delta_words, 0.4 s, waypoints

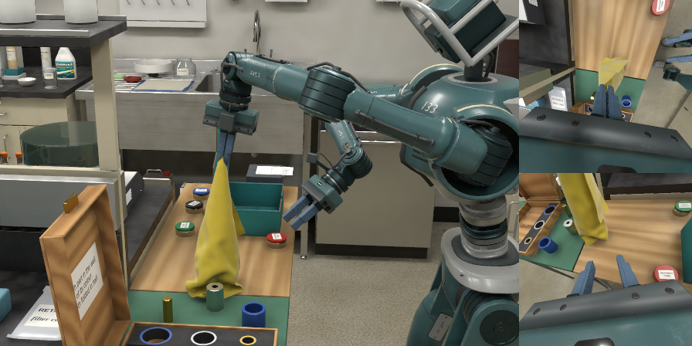R 81 634 1485, -75 61 -26, -33 0 94, 40. L -77 459 1423, -18 98 1, 96 18 -20, 2. Base. Camera 760, 0 33 94, 100 -1 0

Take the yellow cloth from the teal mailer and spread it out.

R right 0 L right 10 down 13 away 13 cw 2 tipright 1 close 2 B500500500
